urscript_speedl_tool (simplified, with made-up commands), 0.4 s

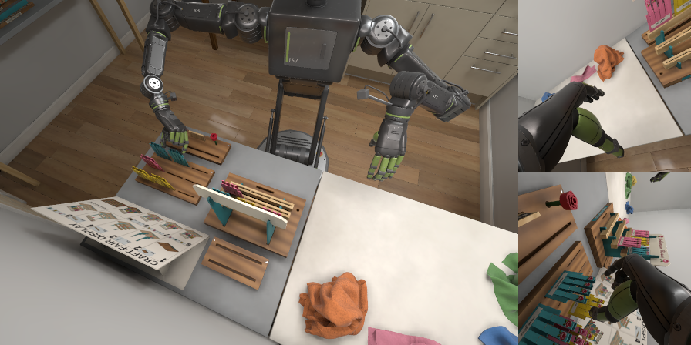R -345 737 498, -26 72 -64, 93 0 -37, 45, tips 15 6 124, 15 88 125, 6 44 74, -10 40 66, -21 39 59. L 323 640 376, 0 100 0, 21 0 98, 96, tips 15 12 123, 21 -106 124, 4 -106 125, -13 -107 122, -28 -104 102. Base. Camera 876, -3 88 47, 100 3 0

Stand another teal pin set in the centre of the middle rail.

right: speedl(in_tool([0.010, -0.013, 0.002, 0.00, 0.00, 0.00]), a=5)
right: rq_move(135)
right: set_thumb([0.000, 0.000, 0.000])
right: set_index([0.000, 0.000, 0.000])
right: set_middle([0.000, 0.000, 0.000])
right: set_ring([0.000, 0.000, 0.000])
right: set_little([0.000, 0.000, 0.000])
left: speedl(in_tool([0.000, 0.000, 0.000, 0.00, 0.00, 0.00]), a=5)
left: rq_move(0)
left: set_thumb([0.000, 0.000, 0.000])
left: set_index([0.000, 0.000, 0.000])
left: set_middle([0.000, 0.000, 0.000])
left: set_ring([0.000, 0.000, 0.000])
left: set_little([0.000, 0.000, 0.000])
set_base([0.000, 0.000, 0.000])
